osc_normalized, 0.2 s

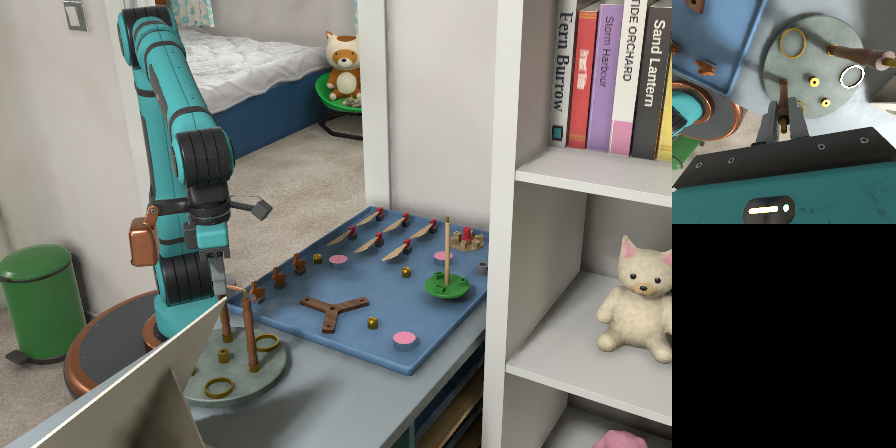R 522 -365 909, 0 0 -100, 67 -75 0, 14. Camera 1266 -1148 1494, -49 76 -42, 85 52 -6

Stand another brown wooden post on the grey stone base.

[0.001, 0.002, 0.006, 0.000, 0.001, -0.640, 1.00]
